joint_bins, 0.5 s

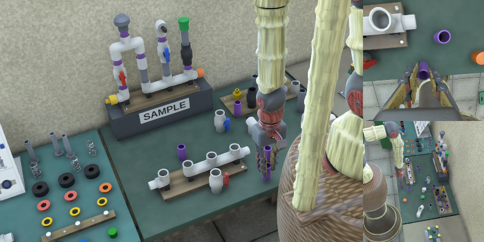R joints -12 16 64 104 0 -3 13, 330 66 64, -1 0 -100, 0 -100 0, 24. Torso joints 410. Base. Camera -493 565 1087, 73 -21 -65, -34 -94 -9

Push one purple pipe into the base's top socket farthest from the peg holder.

105 98 103 152 128 159 149 0 128 128 128 128
